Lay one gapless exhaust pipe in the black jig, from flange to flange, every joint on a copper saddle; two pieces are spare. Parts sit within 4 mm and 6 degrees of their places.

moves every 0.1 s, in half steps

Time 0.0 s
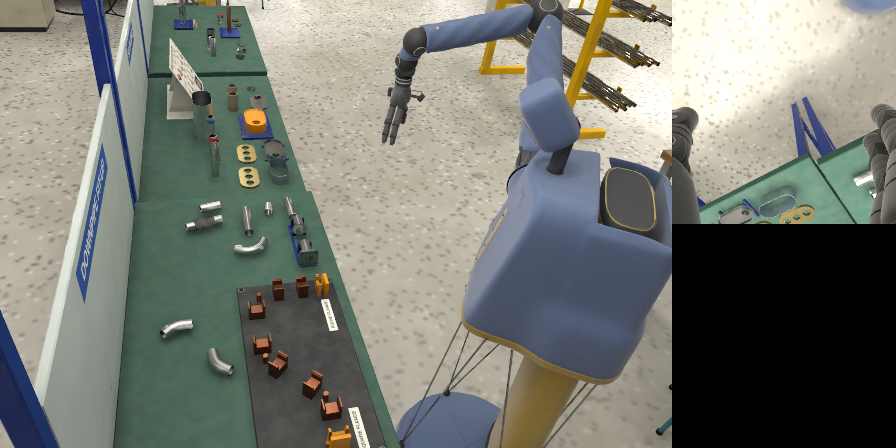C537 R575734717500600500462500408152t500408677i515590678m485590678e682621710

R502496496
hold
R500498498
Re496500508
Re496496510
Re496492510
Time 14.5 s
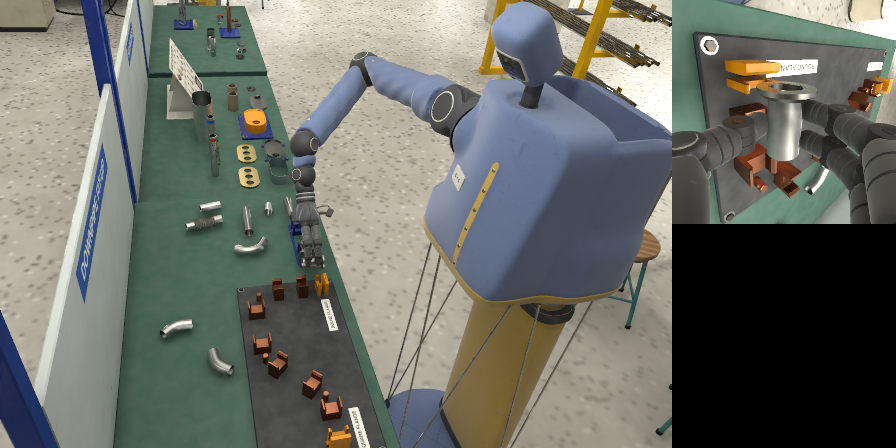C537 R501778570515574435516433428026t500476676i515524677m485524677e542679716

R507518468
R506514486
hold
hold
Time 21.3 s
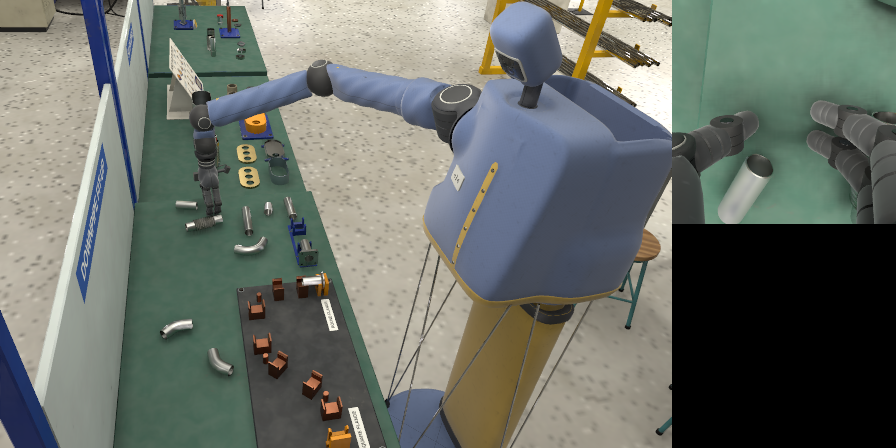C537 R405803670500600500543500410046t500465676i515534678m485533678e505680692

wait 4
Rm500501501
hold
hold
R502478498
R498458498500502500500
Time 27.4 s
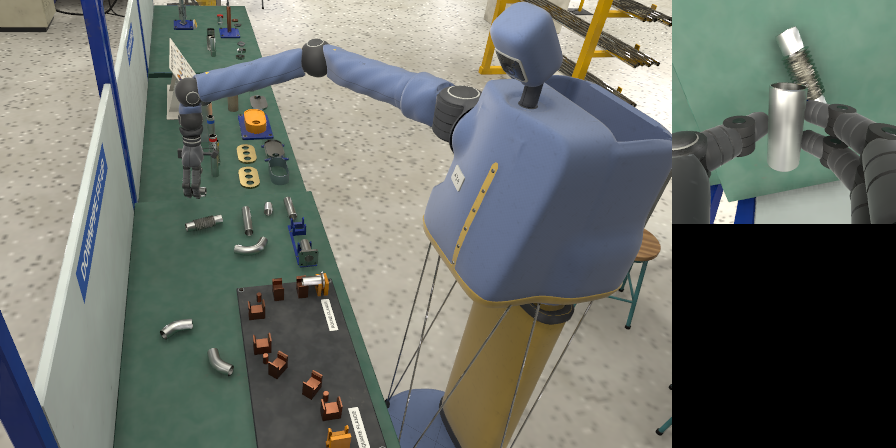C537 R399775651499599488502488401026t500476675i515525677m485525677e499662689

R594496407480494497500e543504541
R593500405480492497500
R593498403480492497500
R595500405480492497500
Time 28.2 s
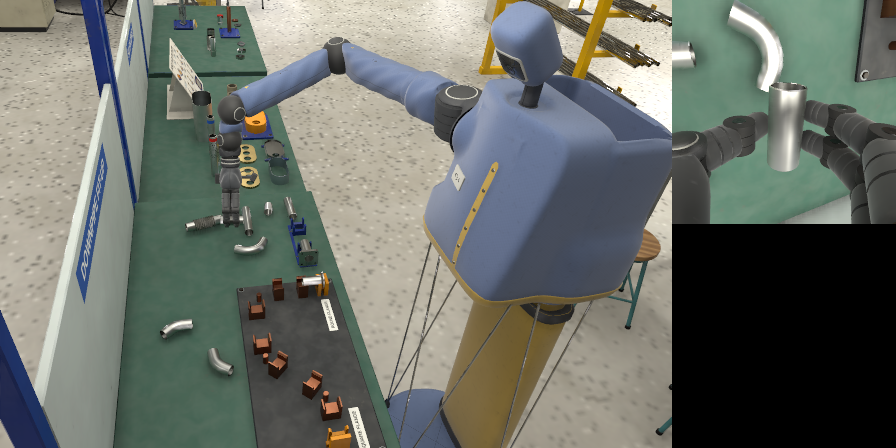C537 R437775612504593464511464407026t500476676i515525677m485525677e517664704

R595498405480492495500
R593498405480494495500
R593500405480494497500
R593500405480492497500
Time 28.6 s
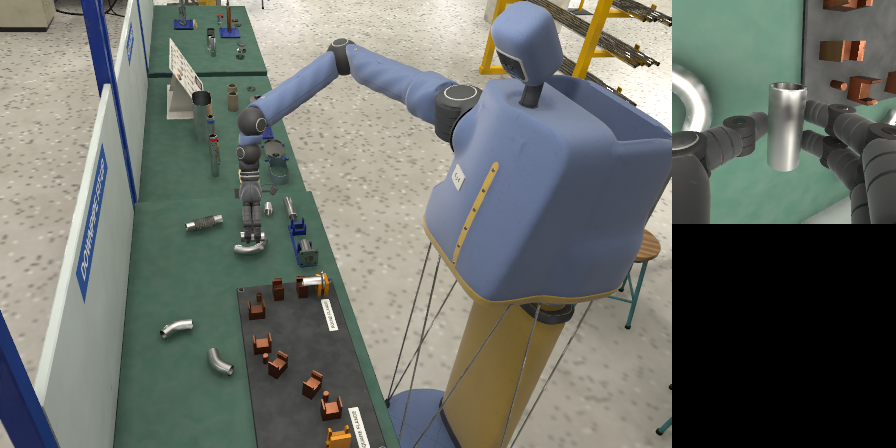C537 R456775592508588453514452413026t500476676i515524677m485525677e521666706

R593498403480492495500
R593500403480492495500e498510498
R590506408482494494500
R584508414486494496500
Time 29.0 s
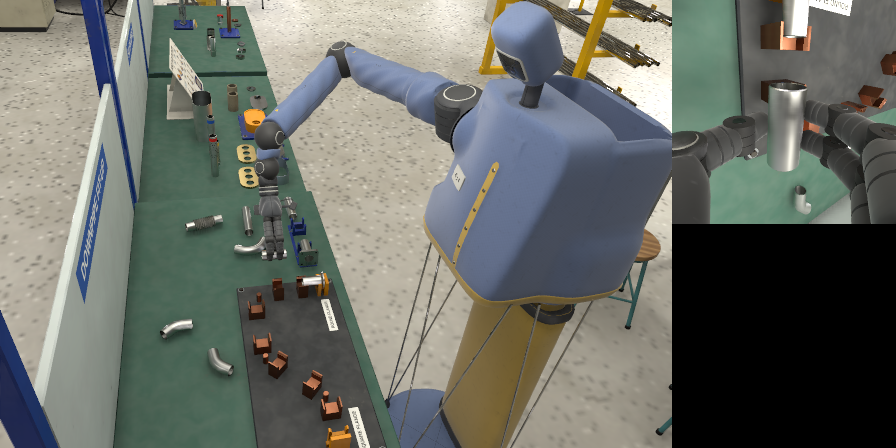C537 R474776573514581444517442420026t500476676i515524677m485525677e521668706

R572514430490496498500
R555518446
R537522465
R521520477
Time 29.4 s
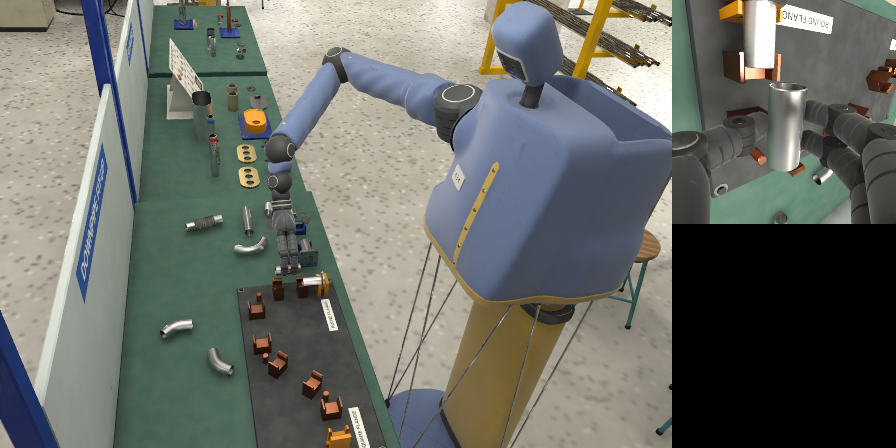C537 R484781563515580441518440422026t500476676i515524677m485525677e518673704

R510512490
hold
R504498500
hold
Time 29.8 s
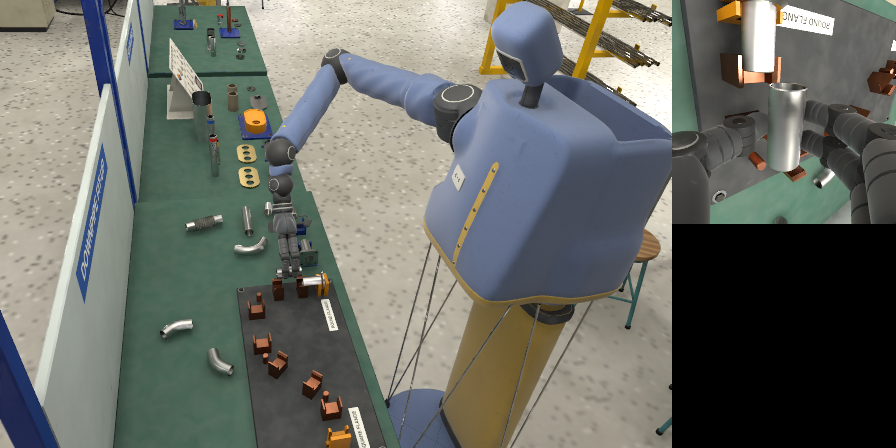C537 R485782562515579441518439422026t500476676i515524677m485525677e517674703

hold
hold
hold
R502498498
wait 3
R504508502500500498500
R506520504500498498500
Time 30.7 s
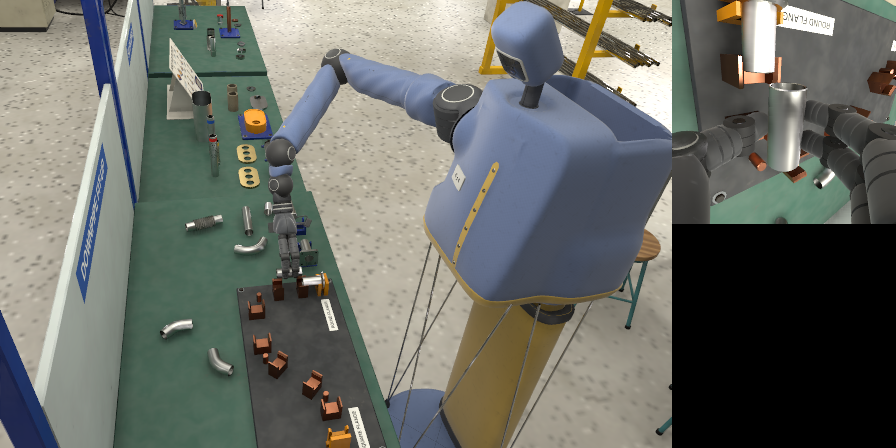C537 R485783562515579441517439423026t500476676i515524677m485525677e517674703

R506528502
R504528500
R504522498
R506518500
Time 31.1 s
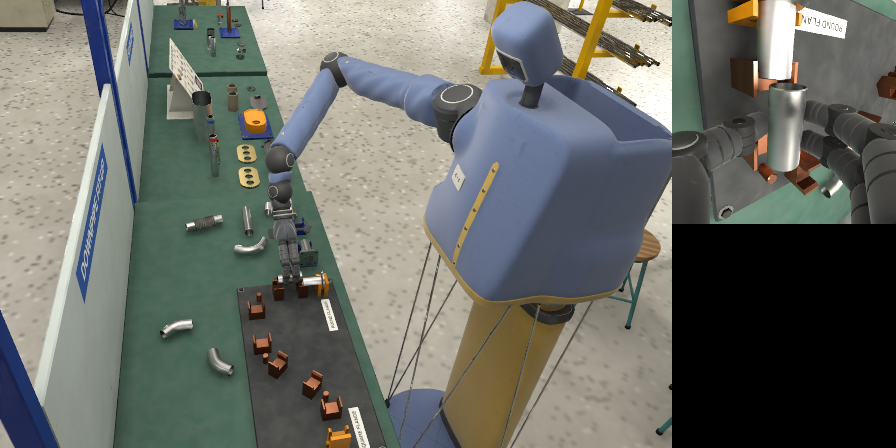C537 R485788563516579441518439423026t500476676i515524677m485525677e516676702

R506516500
R504516500
R502514500
R502512500
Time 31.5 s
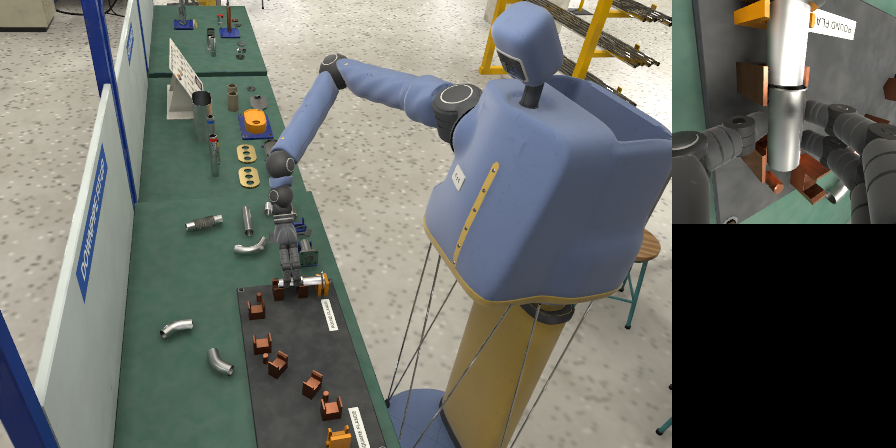C537 R486793563516579441518439423026t500476676i515524677m485525677e516678701

hold
hold
hold
Rt500509497i500492498m500493498
Rt500501500i500499500m500499500
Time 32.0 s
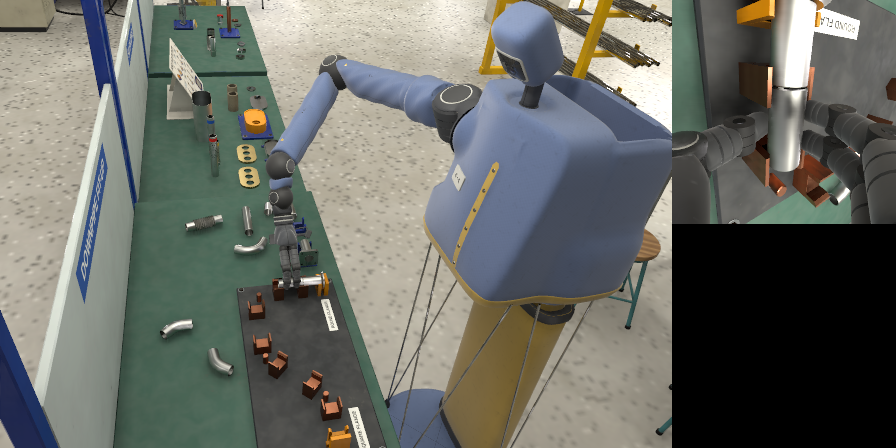C537 R486794563516579441518439423026t500476676i515525677m485525677e516678701

R502496500t500499500i500501500m500501500
Rt500498500i500503500m500502500
R502494502t500497500i500504500m500503500
R502492502t500492500i500507500m500507500
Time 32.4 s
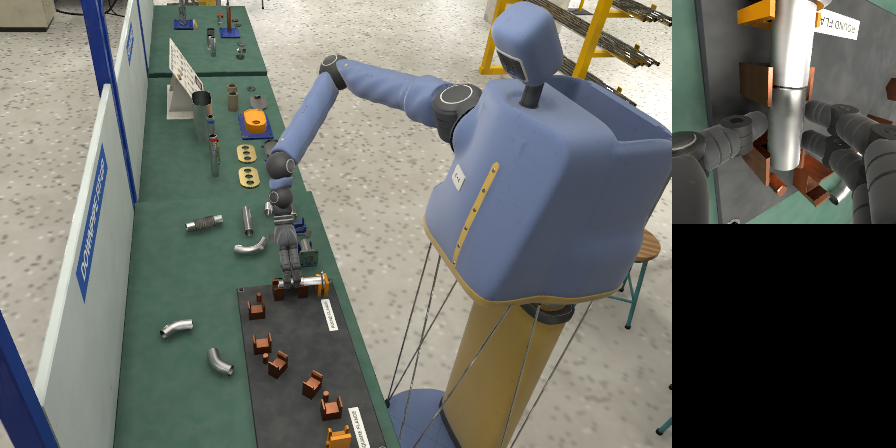C537 R486794563516579441518439423032t500473676i515528678m485528677e516678701

R500486508t500492500i500505500m500507500
R498478514m500504500
R497462522i500501500
R493448526i500501500
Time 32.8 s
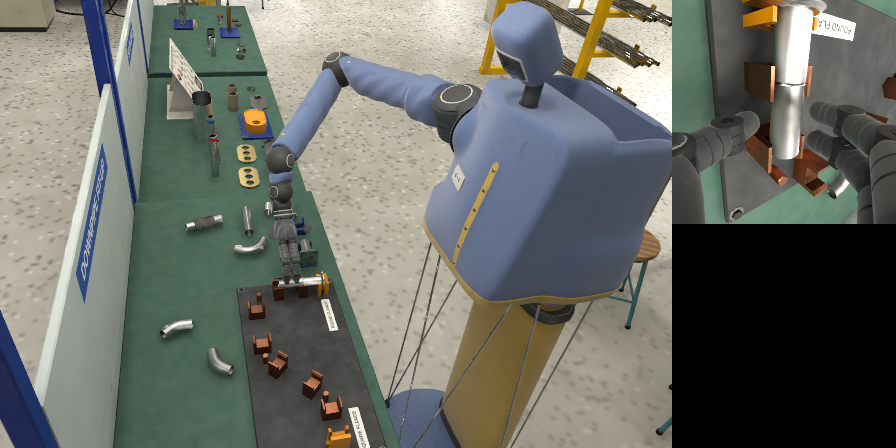C537 R485789566516579441518439423045t500465676i515533678m485533677e519676704

R485428532508494504500
R475418541518488506500
R454434563532482511500
R434464588540476515500e467472481
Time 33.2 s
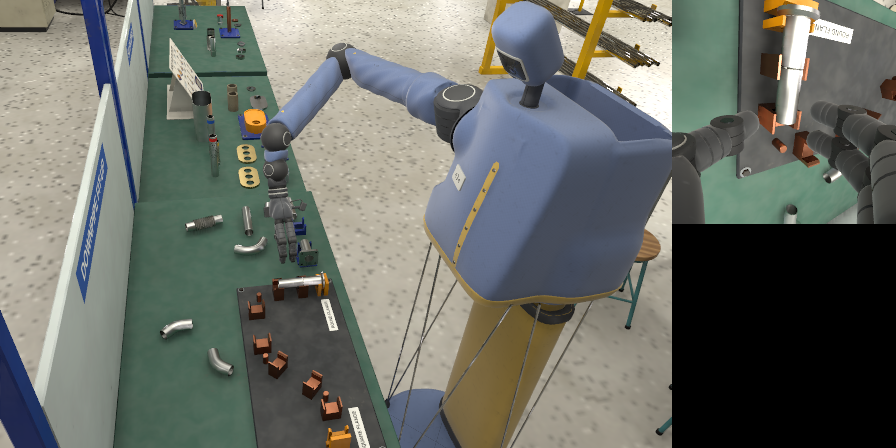C537 R479775577515586452526450418046t500465676i515533678m485533677e520669706

R423486602544474517500e455476471
R423496606547474519500e455482469
R427508604545474523500e463492473
R433520596543474523500e471498479
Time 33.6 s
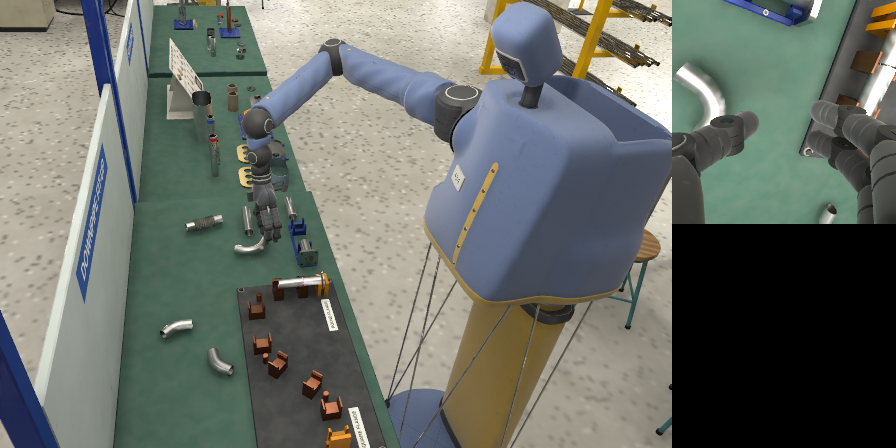C537 R463775599509598482546480414046t500465676i515534678m485533677e514665701

R448534575533480519500e478504483
R465542553522488513500
R481542531512494508500
R492534512
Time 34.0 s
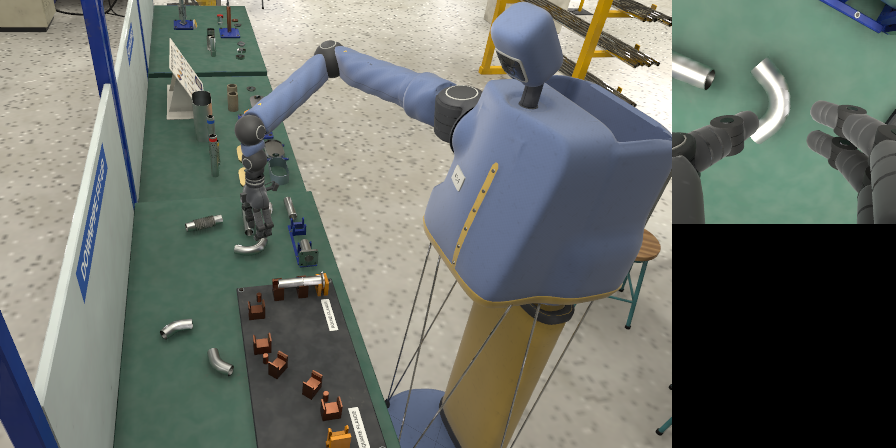C537 R454783612501600498556498417046t500465676i515534678m485533677e511666699

R498520502
R502506498502500502500
hold
hold
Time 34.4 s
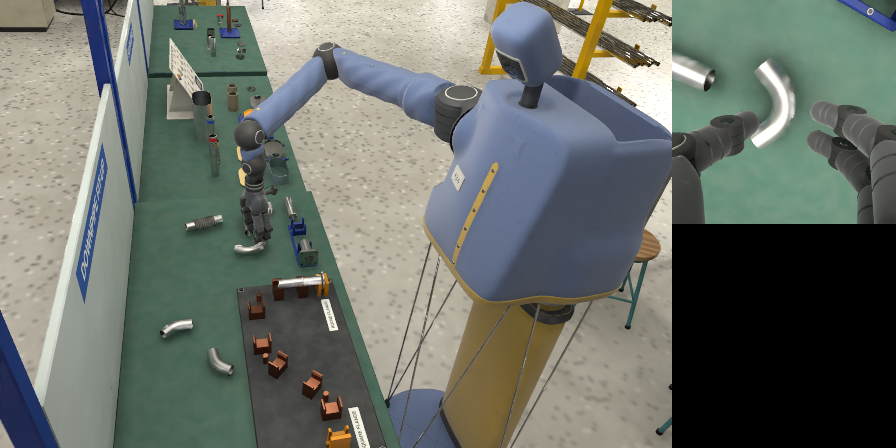C537 R454786613500600499556499417046t500465676i515534678m485533677e510667698

R500514496502502500500
R496532494502506500500
R494548494500508500500
R496554496500508502500
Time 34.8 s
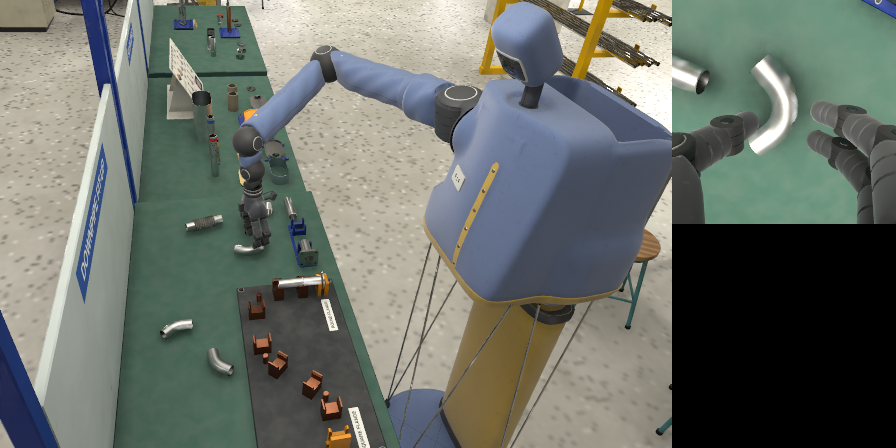C537 R452792612500600500553500415046t500465676i515534678m485533677e508670696

R500546496
R504534498
R504524500e496508494
R504518498e496502496
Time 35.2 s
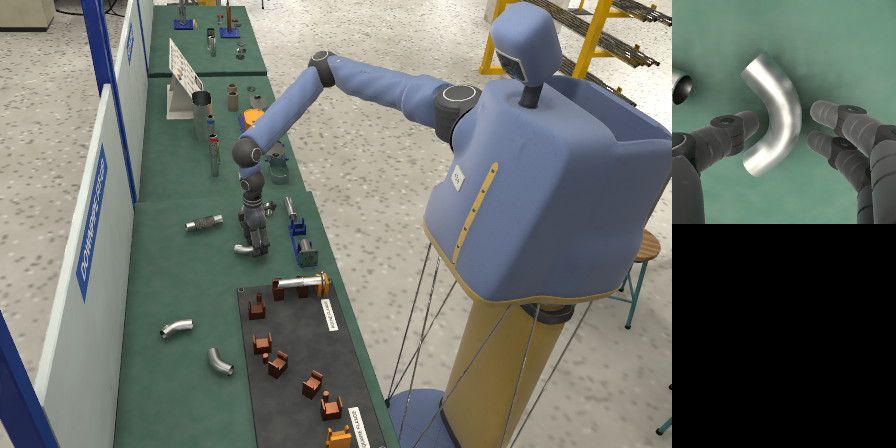C537 R452801612500600500551501414046t500465676i515534678m485533677e506673694

R502508498
hold
hold
R502496498
Rt500503500i500496500m500497500
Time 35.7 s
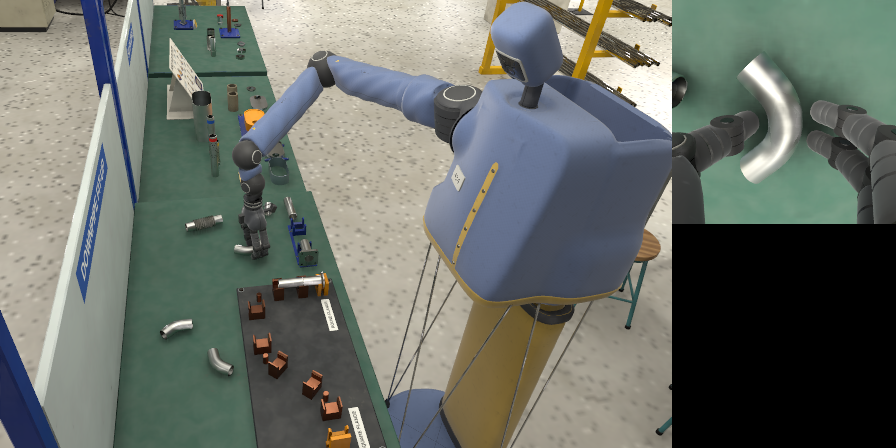C537 R452803612499600500551500414046t500465676i515534678m485533677e506673694

Rt500511500i500489500m500489500
Rt500511500i500489500
Rt500511500i500489500m500489500
Rt500502500i500498500m500499500
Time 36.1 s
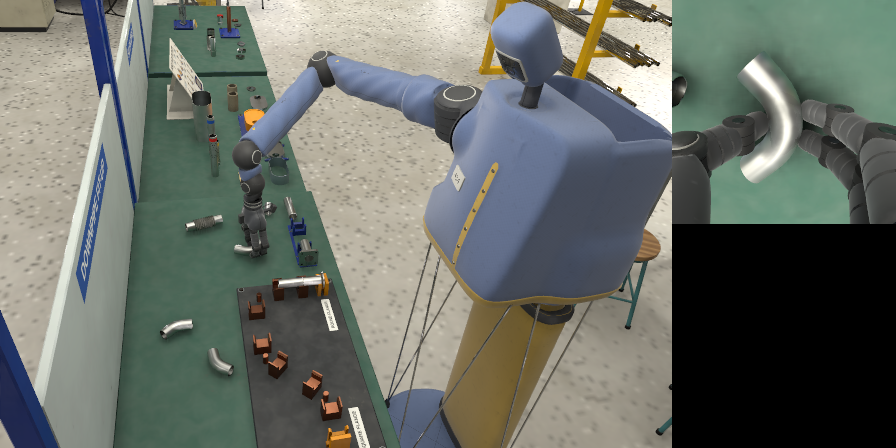C537 R452803612499600500551500414026t500475677i515523678m485524678e506673694

Rt500508497i500494498m500495498
Rt500516493i500488495m500489496
Rt500519492i500486494m500486495
R502494498t500520492i500484494m500484495
R502480498
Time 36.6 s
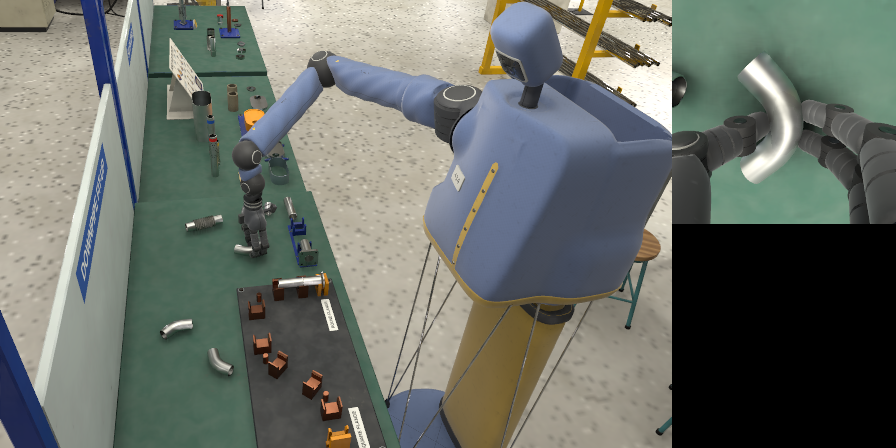C537 R452803612499600500551500414023t500477676i515523677m485523677e506673694

R502462498500498500500m500485495
R504440494500486500500
R504426490500468500500
R506424482500434500500
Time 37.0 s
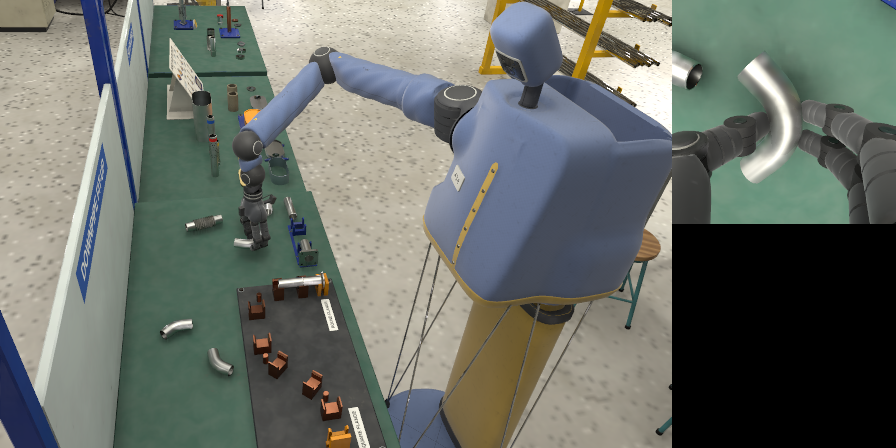C537 R452792611499600500561500420023t500477676i515523677m485523677e507670696

R505430474500406500500e490476492
R507440464502392500500e482476486
R509448454502390500500e478482483
R511458446500388498500e471488475
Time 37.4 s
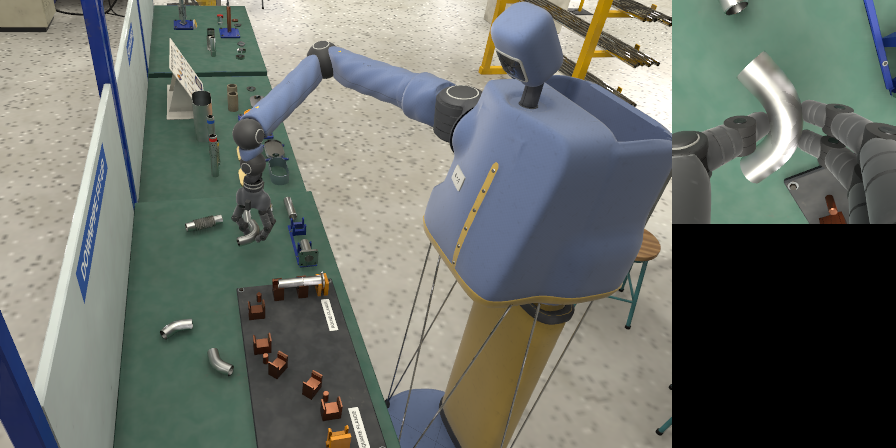C537 R453780604499600500598501482023t500477676i515523677m485523677e504665694

R512466440500388498500e467488471
R512478436500388500500e463492465
R514486434500388500500
R514494434500390500500
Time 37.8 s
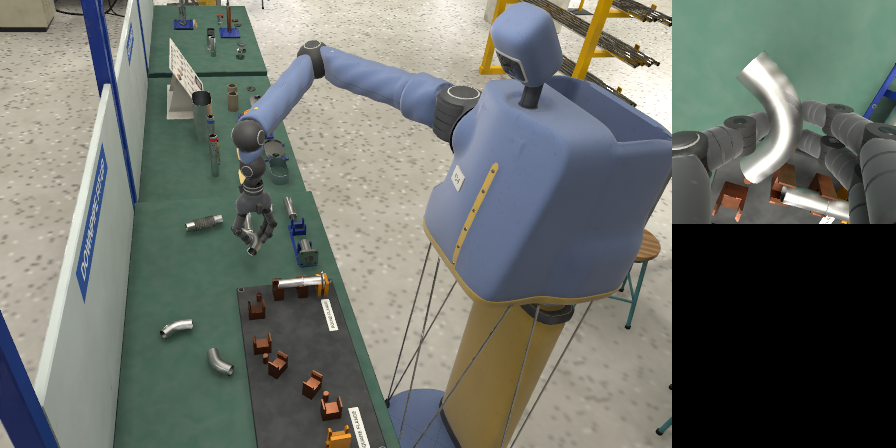C537 R456775591500600500580500560023t500477676i515523677m485523677e496663686

R514496434498390498500
R514496434498388498500e463496457
R514496434498388500500e461496451
R514498432498390500500e461498449
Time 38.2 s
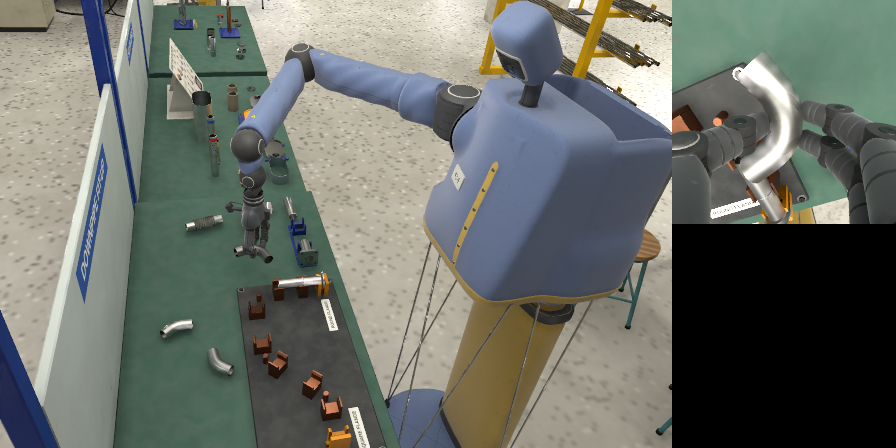C537 R458775579501600500522500598023t500477676i515523677m485523677e487662675

R514500434500390500500e461496447
R512498434498388500500
R514502434498392500500e462496441
R516508432498410500500e458472433
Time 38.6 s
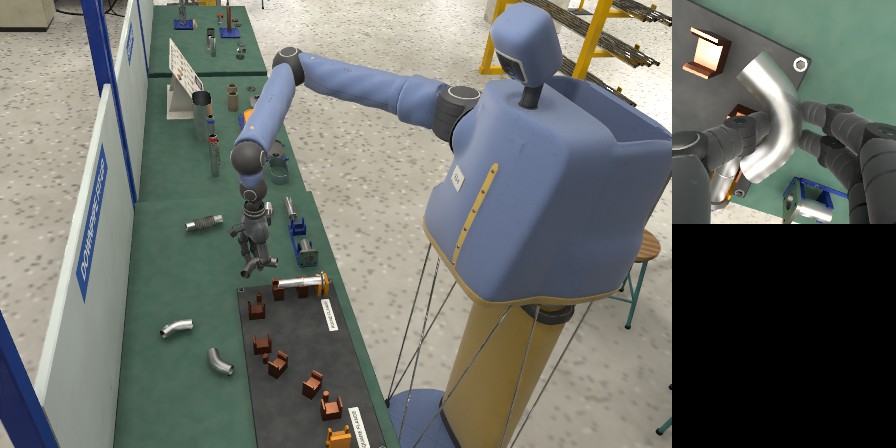C537 R460776563501600501437501577023t500477676i515523677m485523677e478661663

R514510434500432500500
R511514450500462500500
R509518470
R506510488498498500500
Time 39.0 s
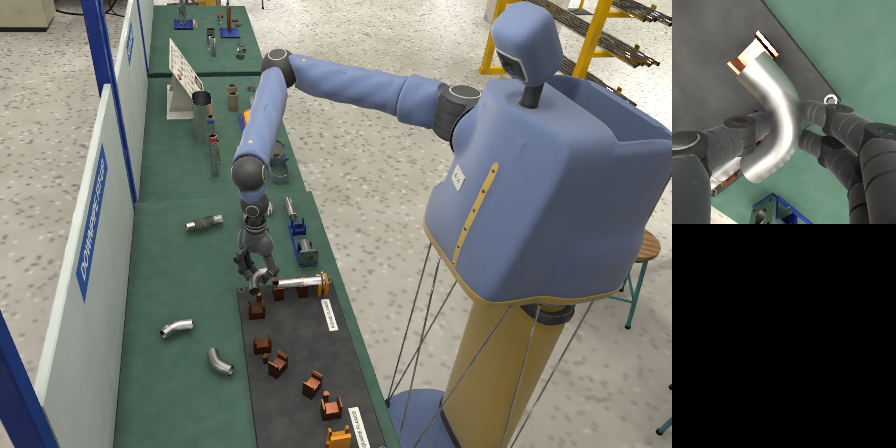C537 R462780552501600501415500553023t500477676i515523677m485523677e472659652

Re494466488
Re496464490
Re494462488
Re494462488
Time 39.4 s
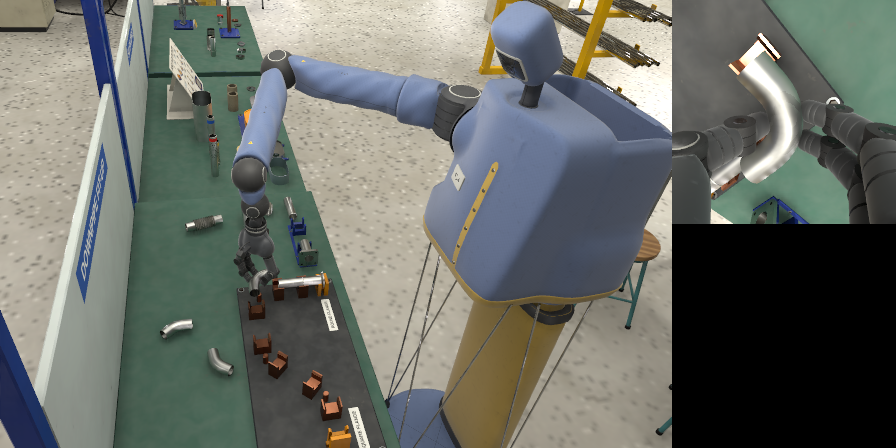C537 R462780552501600500415501553023t500477676i515523677m485523677e472660652

Re494462488
Re494462488
Re494462488
R504502498e498498494
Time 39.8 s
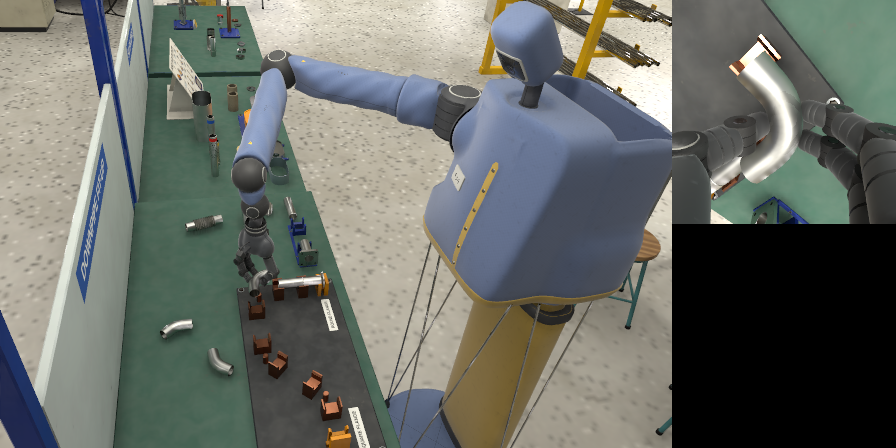C537 R462780552501600500415501553023t500477676i515523677m485523677e472660652

R506514498504498502500
R506524496e487486474
R504528496502500502500e492490482
R502522500
